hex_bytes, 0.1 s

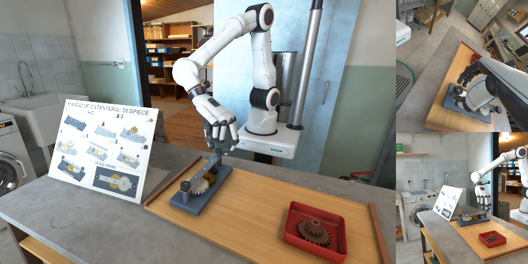R 71 334 660, -1 100 -2, 79 -1 -61, 42, tips 21 35 176, 34 98 178, 9 98 178, -14 58 87, -31 56 80. Base. Camera 1306, -1 38 92, 100 2 0

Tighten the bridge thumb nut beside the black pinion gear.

7F77FB8027FF807791B208008008008008008008008008007FA80580D800800800800800800
